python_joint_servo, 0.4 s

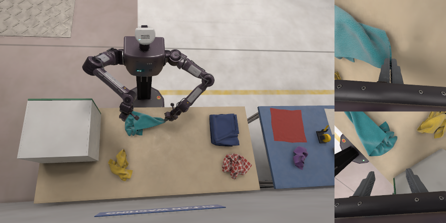R joints 138 20 -128 96 -74 43 98, 486 -134 1252, -5 -7 -100, 84 -54 0, 65. L joints 81 59 -122 105 -31 0 -50, 418 188 910, 10 -41 -91, 2 91 -41, 2. Torso joints 880. Base. Camera 952 -14 2686, -32 12 -94, 5 99 10
right.servo_j([2.406, 0.345, -2.232, 1.679, -1.284, 0.751, 1.707])
right.gripper.move(0.065)
left.servo_j([1.409, 1.032, -2.125, 1.839, -0.548, -0.005, -0.870])
left.gripper.move(0.002)
torso.move(0.880)
base.move(0.000, 0.000, 0.000)

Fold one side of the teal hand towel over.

right.servo_j([2.369, 0.370, -2.223, 1.708, -1.249, 0.697, 1.735])
left.servo_j([1.409, 1.030, -2.124, 1.837, -0.549, -0.003, -0.868])
left.gripper.move(0.000)
